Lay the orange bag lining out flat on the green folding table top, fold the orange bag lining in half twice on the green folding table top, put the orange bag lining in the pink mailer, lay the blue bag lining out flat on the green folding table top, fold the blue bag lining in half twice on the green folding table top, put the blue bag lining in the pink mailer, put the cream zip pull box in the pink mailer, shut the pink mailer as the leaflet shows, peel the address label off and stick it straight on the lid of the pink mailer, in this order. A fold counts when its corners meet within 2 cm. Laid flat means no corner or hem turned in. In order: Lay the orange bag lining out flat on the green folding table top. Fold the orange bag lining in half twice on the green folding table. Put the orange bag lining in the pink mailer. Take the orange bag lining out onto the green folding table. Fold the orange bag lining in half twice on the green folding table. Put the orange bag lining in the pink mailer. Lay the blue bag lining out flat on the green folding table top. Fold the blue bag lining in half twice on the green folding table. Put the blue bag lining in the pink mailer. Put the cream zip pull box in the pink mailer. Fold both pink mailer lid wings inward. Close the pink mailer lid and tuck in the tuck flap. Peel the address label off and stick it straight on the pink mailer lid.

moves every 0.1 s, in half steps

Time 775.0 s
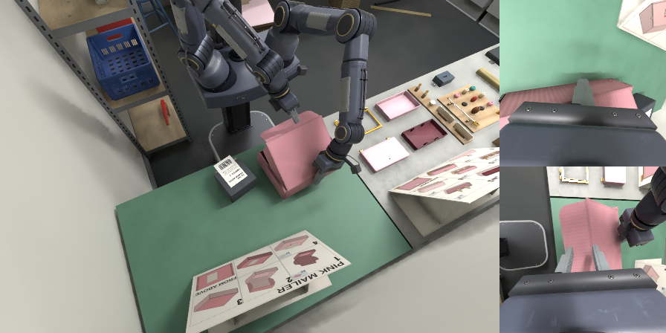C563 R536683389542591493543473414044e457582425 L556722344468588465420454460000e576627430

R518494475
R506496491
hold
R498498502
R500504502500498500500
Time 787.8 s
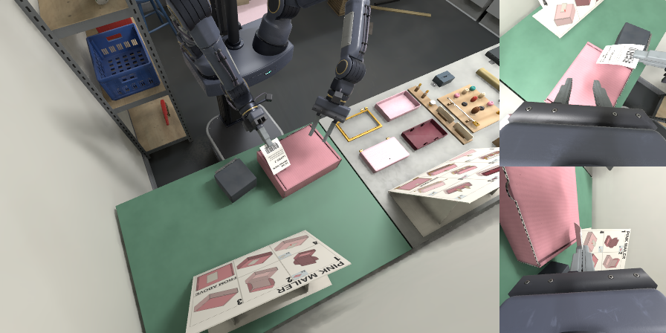C563 R517696369550541423522409466000e461598415 L554689372465574443414500552040e583612476

R589504521500506500500e575518512
R580502519500506500500e567514514
R564500517
R538500513
R513500505
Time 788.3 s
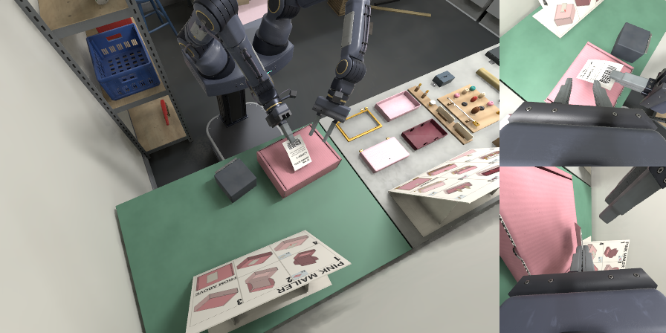C563 R535697373547541422521409465000e476602418 L554689372465574443414500552040e583612476

hold
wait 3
R498498501
hold
hold
R498514501 L498500501
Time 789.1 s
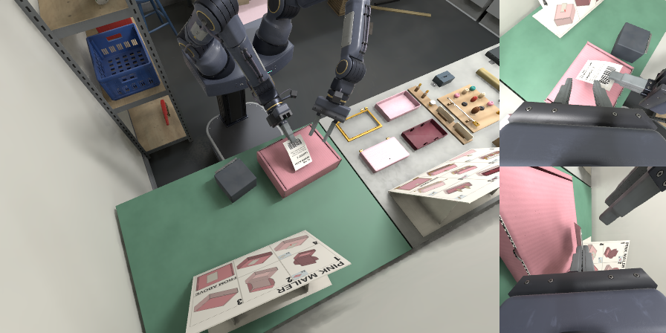C563 R535697373547541422521409465000e476602418 L554689372465574443414500552040e583612476

R495530503 L494504499
R495534505 L482518488
R494526507 L469532476
R494524509 L454548468
R493526511 L449558465
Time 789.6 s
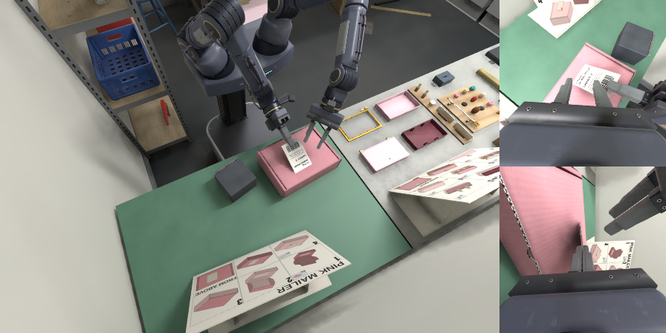C563 R534705374547541422521409465000e480607415 L549695367465574443414500552040e581615470

R494528509 L456562471
R494528509 L469558482
R496526509 L485548494
R496520507498502500509 L494542501
R497510503 L500528502
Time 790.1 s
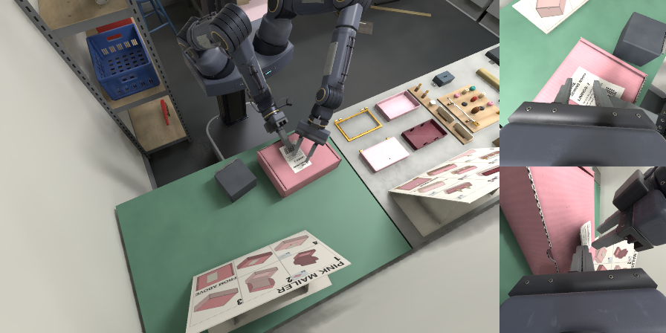C563 R533712376547541421521409465000e485613413 L542710363465574443414500552040e578624461

R500500502500500500500 L500516502
R500498500 L499508504
R500496500 L499510504
L500510502
R500496500 L500508500
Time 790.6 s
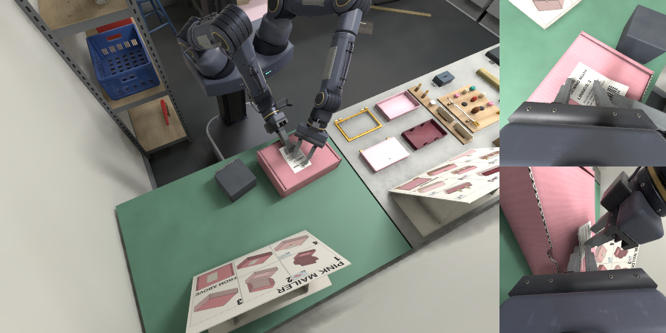C563 R533712376547541421521409465008e485613413 L542713363465574443414500552040e578626460

R500496500 L500508502
R498494501 L500510502
R493492513
R487488521e491492502
R483482527
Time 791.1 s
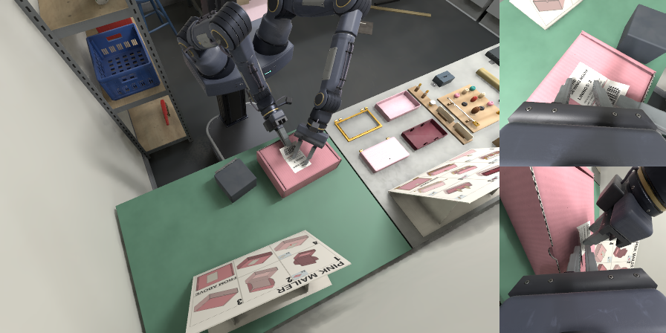C563 R532710378547541421521409465008e484612413 L542714363465574442414501552040e579627460

R480480530 L497508503
R481474537 L496502507
R476468541 L493496513
R469456552 L483490529
R465448560 L473486543
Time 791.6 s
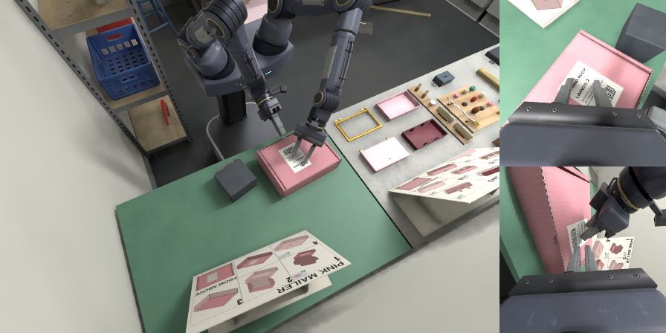C563 R526703388546541421521409465008e481605418 L541713365465574443414500552040e578625461

R469452554 L470490548
R476466540 L475500545
R489484520e490490506 L485514527
R496494509e494498499 L493522513
L497516503
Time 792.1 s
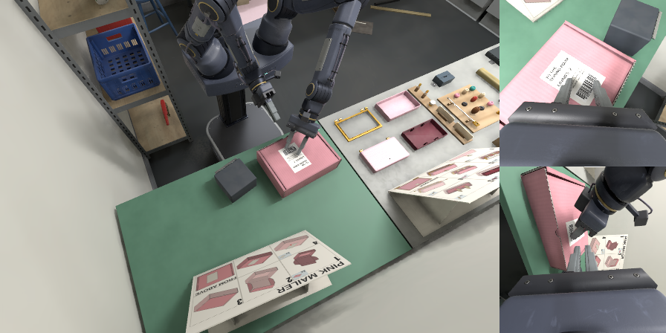C563 R521696396547541421521409465008e477598423 L535714373465574442414500552040e578620463

hold
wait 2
L497510503
L500504498
L504490491
L511486480
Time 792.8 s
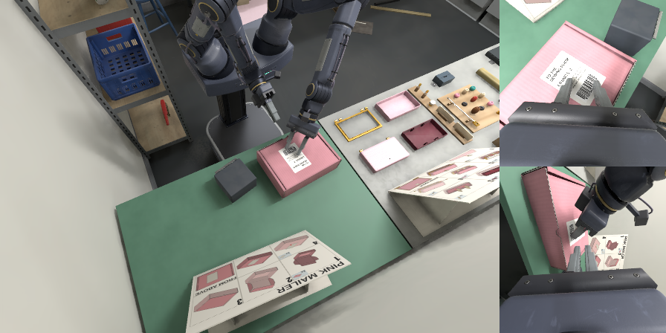C563 R521696396547541421521409465008e477598423 L536714373466574442414500552040e578620463

L512490474
L513504480
L509514488
L503514495
R500498502
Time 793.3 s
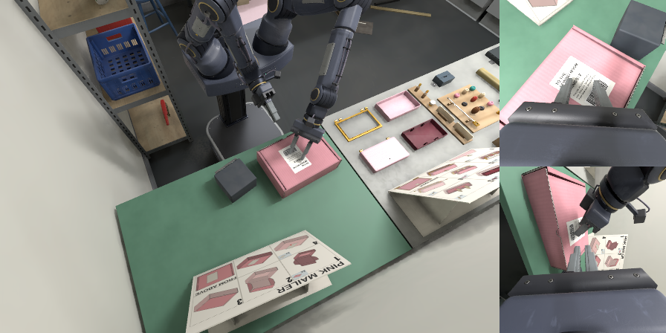C563 R521696396547541421521409465008e477598423 L539714368465574442414500552040e578624461

L498510501
hold
hold
L497486505
R494496499500500500540 L499462512502502500520
R483488494500500500540 L510436527
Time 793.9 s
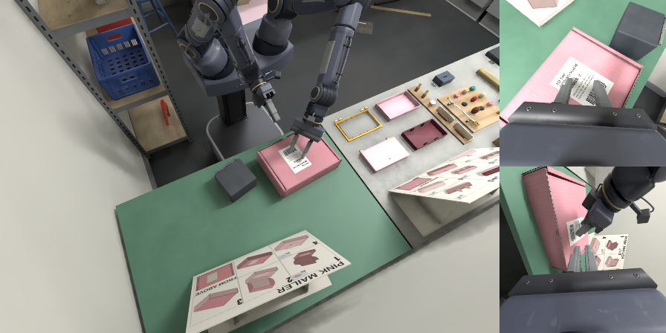C563 R521696396547541421521409465008e476598423 L539711369465574443415500552040e578621463

R468480486500500500540 L525428549
R460476480500500500540 L538430565
R454474477500500500529 L545436568
R453472474 L545440568502500500500
R453472474 L545440570
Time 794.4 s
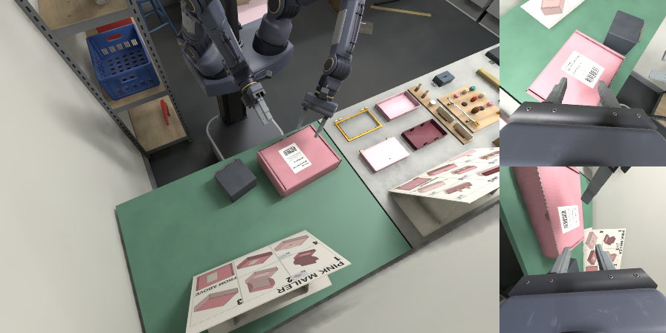C563 R511690390547541422521409465051e462592425 L548694384465574443415500552060e584608482

R453472474 L545440570
R453472474 L545440568
R458476478 L539448561
R467480484 L529458550
R481488491 L516476528
